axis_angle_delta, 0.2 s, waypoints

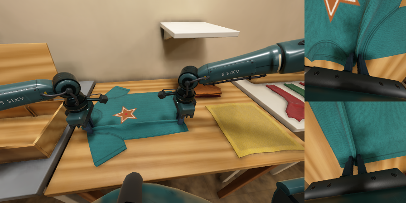R 433 -176 794, 1 0 -100, 100 -2 1, 13. L 438 197 794, 0 0 -100, -100 1 0, 13. Base. Head -8 40. Camera 113 -12 1186, 76 -11 -64, -14 -99 0

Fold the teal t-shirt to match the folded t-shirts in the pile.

right position: 0.0 -0.1 -0.4; rotation: 0.03 1.00 0.03 0.3; gripper: 1.2
left position: 0.0 0.0 -0.3; rotation: 0.20 0.97 -0.11 0.4; gripper: 1.3
base: 0.0 0.0 0.0
head: 0.1 0.1
